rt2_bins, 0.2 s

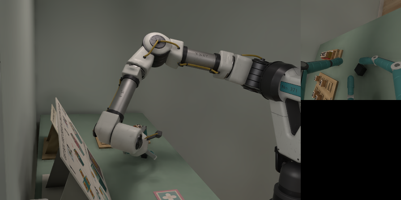R 417 -354 842, -55 -69 -47, 29 37 -88, 42, tips 0 -27 200, 24 14 199, -24 13 199. Base. Camera 911 639 1331, -43 -86 -26, -90 43 8

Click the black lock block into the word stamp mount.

0 128 127 120 128 128 131 194 128 128 128 128 128 128 128 128 128 128 128 128
